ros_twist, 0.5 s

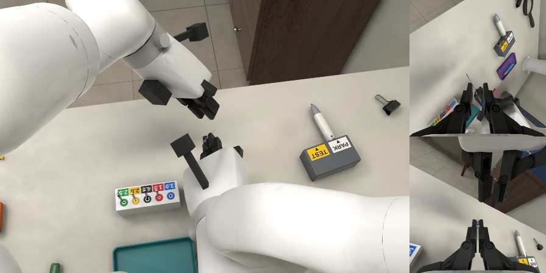R 352 136 122, 89 2 -45, 26 -84 48, 3. L 418 151 162, -20 -54 -82, -41 -72 57, 18. Camera 77 166 768, 42 -2 -91, -5 -100 0

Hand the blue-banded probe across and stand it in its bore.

right_twist: {linear: {x: -0.063, y: 0.058, z: 0.011}, angular: {x: 0.13, y: 0.58, z: 0.32}}
right_gripper: {position: 0.000}
left_twist: {linear: {x: -0.012, y: 0.015, z: -0.027}, angular: {x: -0.12, y: -0.38, z: -0.61}}
left_gripper: {position: 0.018}
